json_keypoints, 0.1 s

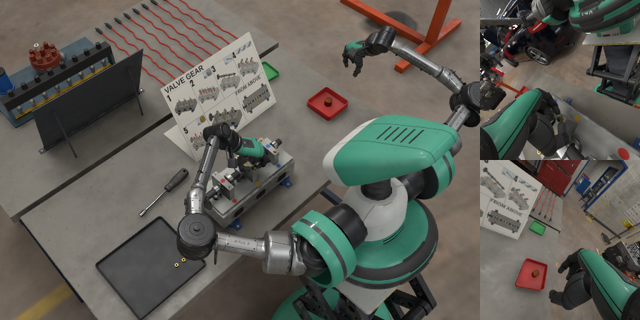R 473 -400 250, 0 0 -100, 97 -25 0, 23, tips 15 21 125, 15 73 125, 6 44 74, -10 40 66, -21 39 59. L 424 92 153, -1 0 -100, 41 91 0, 8, tips 18 -31 107, 18 -63 108, 6 -44 74, -10 -40 66, -22 -39 60. Base. Camera -263 698 1404, 47 -38 -80, -65 -76 -2
{"right": {"points": [472.9, -399.6, 369.9, 451.9, -394.2, 249.9, 493.3, -405.0, 249.8], "thumb": [14.9, 20.6, 124.7], "index": [15.0, 73.2, 125.1], "middle": [5.8, 43.5, 74.3], "ring": [-9.6, 40.2, 65.6], "little": [-21.3, 38.9, 59.4]}, "left": {"points": [424.7, 91.2, 272.8, 429.8, 104.2, 152.8, 418.5, 79.1, 152.8], "thumb": [17.8, -30.9, 106.7], "index": [18.0, -63.3, 108.1], "middle": [6.5, -43.5, 73.9], "ring": [-9.6, -39.9, 65.8], "little": [-21.6, -39.3, 59.8]}, "base": [0.0, 0.0, 0.000]}

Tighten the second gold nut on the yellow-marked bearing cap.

{"right": {"points": [472.4, -399.1, 370.2, 451.5, -393.9, 250.3, 492.8, -404.6, 250.2], "thumb": [15.0, 20.6, 124.7], "index": [15.0, 73.4, 125.2], "middle": [5.7, 43.6, 74.5], "ring": [-9.7, 40.2, 65.1], "little": [-20.7, 39.2, 59.6]}, "left": {"points": [425.7, 92.7, 273.1, 424.7, 106.8, 153.1, 425.3, 79.2, 153.0], "thumb": [18.1, -31.0, 106.8], "index": [18.7, -62.8, 108.3], "middle": [5.7, -43.7, 73.8], "ring": [-9.7, -40.2, 65.1], "little": [-21.6, -38.9, 59.0]}, "base": [-0.1, 0.2, 0.000]}
